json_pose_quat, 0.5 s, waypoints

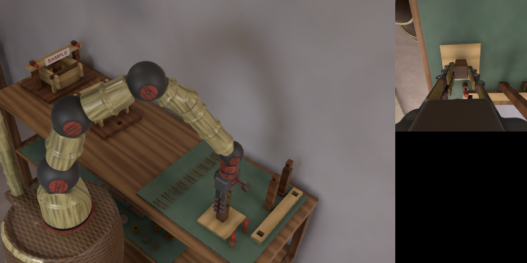R 468 -339 898, 0 1 -100, 100 3 0, 35. Base. Camera -428 -868 2161, 60 45 -66, 64 -77 5
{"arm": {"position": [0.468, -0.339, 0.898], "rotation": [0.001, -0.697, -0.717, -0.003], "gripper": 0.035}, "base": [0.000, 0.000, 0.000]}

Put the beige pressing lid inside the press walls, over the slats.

{"arm": {"position": [0.475, -0.291, 0.936], "rotation": [0.001, -0.699, -0.715, -0.003], "gripper": 0.026}}
